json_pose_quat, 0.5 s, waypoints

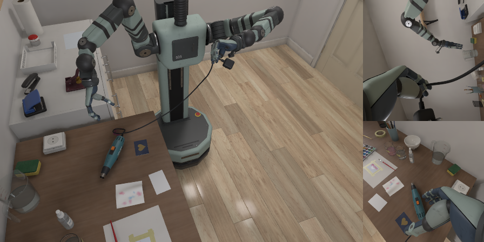R 455 -465 270, 38 57 -73, 18 -82 -55, 74, tips 13 -4 104, 18 82 105, 3 83 105, -11 83 102. L 488 -9 433, 69 -62 -37, 38 75 -55, 0, tips 12 -45 100, 18 -38 104, 4 -31 99, -10 -38 103. Camera 1254 -400 1025, -64 21 -74, 32 95 0
{"right": {"position": [0.455, -0.465, 0.270], "rotation": [0.302, -0.929, -0.026, -0.213], "gripper": 0.074, "thumb": [0.013, -0.004, 0.104], "index": [0.018, 0.082, 0.105], "middle": [0.003, 0.083, 0.105], "ring": [-0.011, 0.083, 0.102]}, "left": {"position": [0.488, -0.009, 0.433], "rotation": [0.438, 0.041, 0.825, -0.354], "gripper": 0.000, "thumb": [0.012, -0.045, 0.100], "index": [0.018, -0.038, 0.104], "middle": [0.004, -0.031, 0.099], "ring": [-0.010, -0.038, 0.103]}}

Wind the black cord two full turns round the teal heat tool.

{"right": {"position": [0.448, -0.452, 0.150], "rotation": [0.037, -0.943, 0.181, -0.276], "middle": [0.003, 0.082, 0.105]}, "left": {"position": [0.497, 0.018, 0.421], "rotation": [0.439, 0.039, 0.826, -0.352], "thumb": [0.024, -0.083, 0.060], "index": [0.013, -0.007, 0.080], "middle": [0.005, -0.025, 0.095], "ring": [-0.010, -0.038, 0.102]}}
